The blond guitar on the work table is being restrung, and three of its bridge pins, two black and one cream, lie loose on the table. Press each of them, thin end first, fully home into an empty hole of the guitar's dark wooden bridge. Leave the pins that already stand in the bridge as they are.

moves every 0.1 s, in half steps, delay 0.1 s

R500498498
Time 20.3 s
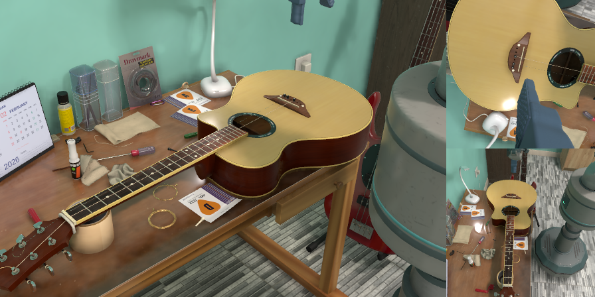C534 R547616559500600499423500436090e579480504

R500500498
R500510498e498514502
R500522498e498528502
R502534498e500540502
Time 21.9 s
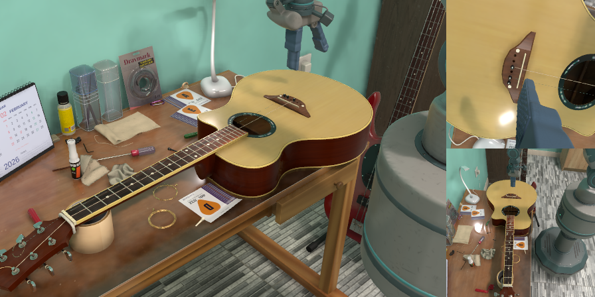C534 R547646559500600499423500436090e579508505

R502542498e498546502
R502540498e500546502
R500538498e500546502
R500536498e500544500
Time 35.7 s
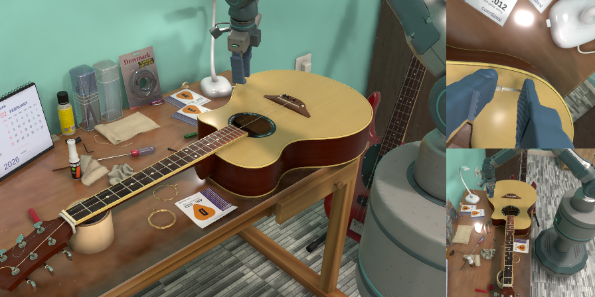C534 R518667591505599515534484593027e561547518

hold
R494504500
R490512501500502500500
R488518503500504498500
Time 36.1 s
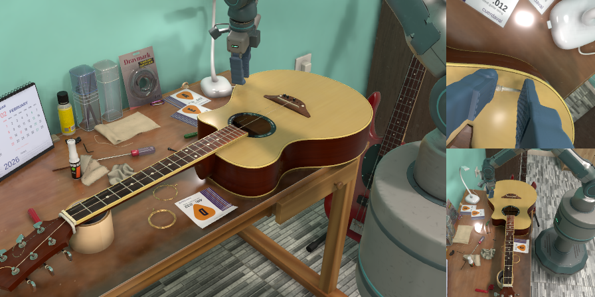C534 R518667590505599515534484593027e561547518

R488518503500504500500
R492516501
R498510500
R500502500502500500500
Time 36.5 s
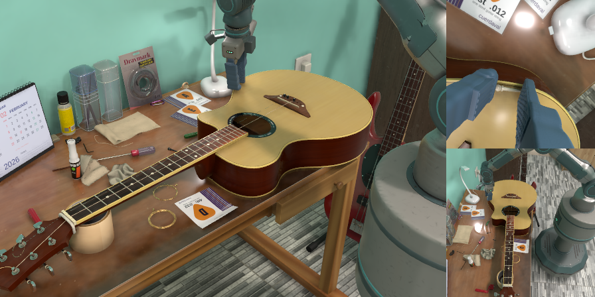C534 R515672591506599515536484592027e558551520

hold
R502500498
hold
R502500498500500500510
R502500498500500500506
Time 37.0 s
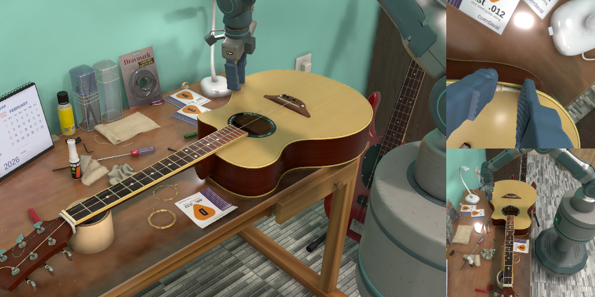C534 R515672591506599515536484592027e558551520

hold
hold
hold
hold
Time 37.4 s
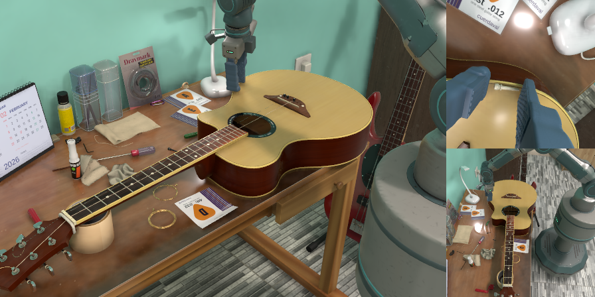C534 R515672592505599515536484592035e558551520

hold
hold
hold
R502488500500496498500
R500478498500488498482
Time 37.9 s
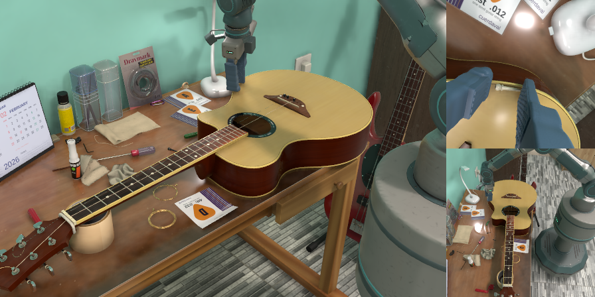C534 R515672591506599515536484592033e558551520

R497474492496458496500
R493482483490428493500
R489492483487412491500
R489496483487408491500
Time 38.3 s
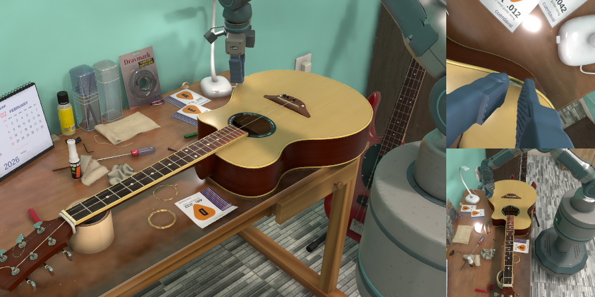C534 R514668590505599513508487599015e559549519

R491498483488406495500
R491498481488406497500
R493498481488406499500
R491498481490410499500
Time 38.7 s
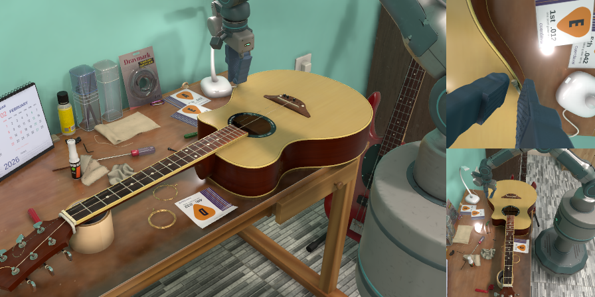C534 R512668586502600506443497582015e559550519

R491500485494428502500
R493502487496452502500
R498502494496476502500
R500498498498492500500
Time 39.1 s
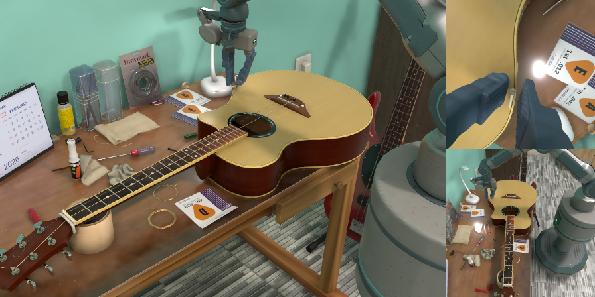C534 R510669583500600501410500543015e558550519

hold
hold
R504506494500496500500
R505514492500492500500
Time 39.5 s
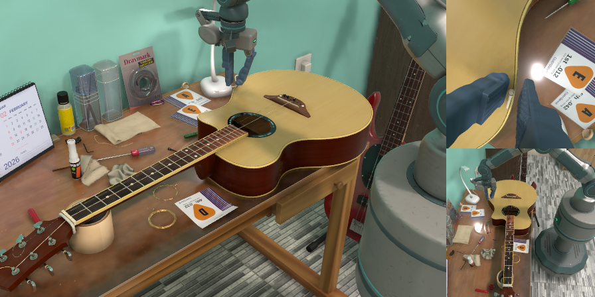C534 R510669583500600500408500539015e558551520

R504518494
R502516496
R504512498
R504508496500498500496
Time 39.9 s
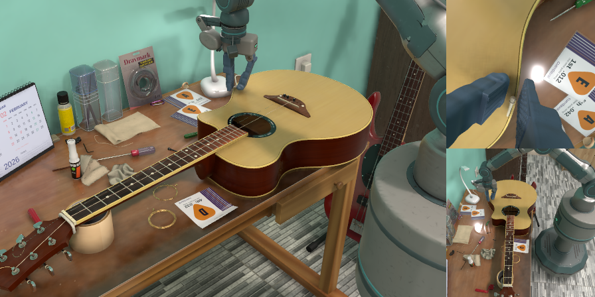C534 R510673582500600500407500536015e558552520

R504506496
R502506498
R502506498
hold
